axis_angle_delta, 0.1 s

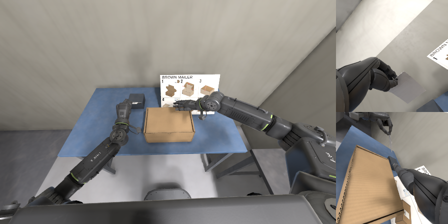R 523 -118 199, 7 9 -99, 62 78 11, 23, tips 46 87 62, 22 118 85, 3 129 86, -15 122 82, -33 102 74. L 561 193 254, 89 0 -46, -46 0 -89, 0, tips 13 -35 104, 19 -44 105, 5 -44 104, -8 -35 47, -18 -35 43. Base. Head -2 51. Camera 129 -2 714, 62 -2 -78, -4 -100 0

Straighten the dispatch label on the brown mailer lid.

right position: 0.6 -3.3 -1.4; rotation: 0.21 -0.11 0.97 9.3; gripper: 2.4; thumb: 0.1 0.0 0.0; index: 0.0 0.2 -0.3; middle: 0.0 0.0 0.0; ring: 0.0 0.0 0.0; little: 0.0 0.1 -0.1
left position: -1.5 -6.8 1.7; rotation: -0.92 -0.27 0.28 0.5; thumb: 0.1 -0.9 -0.3; index: -0.1 0.6 -0.2; middle: 0.0 0.4 -0.2; ring: 0.0 0.0 0.0; little: 0.0 0.0 0.0
base: 0.0 0.0 0.0
head: 0.1 0.0
